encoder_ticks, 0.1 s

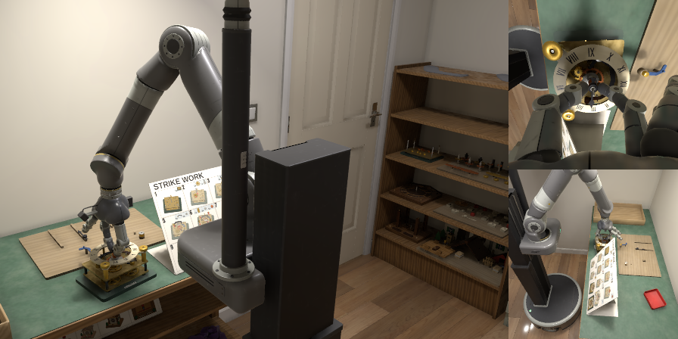R joints -9 30 18 122 -32 31 35, 483 189 112, 7 0 -100, 100 6 7, 15, tips 0 -21 176, 30 125 157, 0 18 179, -30 124 157. Torso joints 850. Base. Camera -746 699 842, 71 -61 -35, -65 -76 3
1948,2395,2257,3438,1682,2405,2441,15,0,-21,176,30,125,157,0,18,179,-30,124,157,850,0,0,2048

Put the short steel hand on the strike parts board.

1948,2395,2257,3438,1682,2405,2440,0,0,-18,175,30,123,158,0,13,177,-30,123,159,850,0,0,2048
